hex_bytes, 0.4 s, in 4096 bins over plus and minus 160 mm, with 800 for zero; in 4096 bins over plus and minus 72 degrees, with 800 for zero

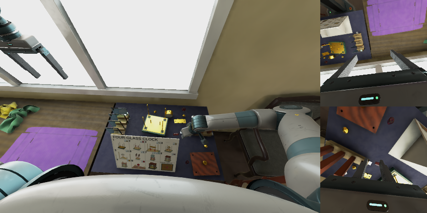R 186 739 275, -4 99 13, -95 0 -30, 45. L -521 329 418, 0 100 0, -100 0 7, 128. Base. Camera 1636, 0 81 58, 100 0 0

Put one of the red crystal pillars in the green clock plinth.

7658A07F67DF866671A5C7FB803803800800800000800800800
